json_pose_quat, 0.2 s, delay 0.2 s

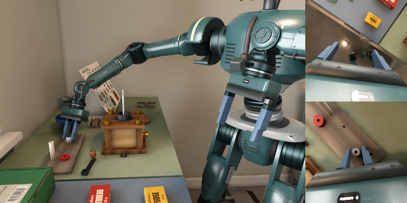R 483 -562 30, 42 16 -89, 35 -94 0, 32. L 351 93 232, 30 -11 -95, -34 -94 0, 102. Base. Camera 845 333 444, -66 -70 -28, -73 68 0
{"right": {"position": [0.483, -0.562, 0.030], "rotation": [0.041, -0.957, -0.175, -0.229], "gripper": 0.032}, "left": {"position": [0.351, 0.093, 0.232], "rotation": [0.027, 0.972, -0.173, 0.157], "gripper": 0.102}, "base": [0.000, 0.000, 0.000]}

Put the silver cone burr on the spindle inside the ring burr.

{"right": {"position": [0.484, -0.561, 0.055], "gripper": 0.021}}
